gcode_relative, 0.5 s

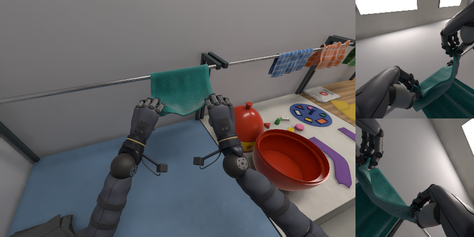R 571 -108 1149, 98 9 -17, 14 23 96, 0, tips 14 45 121, 20 57 125, 4 56 124, -13 52 122, -27 54 109. L 557 65 1145, 96 -20 -18, -11 31 -94, 0, tips 17 -44 122, 24 -56 125, 5 -54 124, -12 -51 122, -27 -53 110. Base. Head 0 42. Camera 134 1 1472, 74 0 -67, 0 -100 0

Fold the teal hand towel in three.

T1 G91 G1 X-33.3 Y0.3 Z28.3 A0.1 B4.1 C-1.8 S0.0
T2 G91 G1 X-18.6 Y3.2 Z30.7 A0.2 B3.3 C-2.0 S0.0
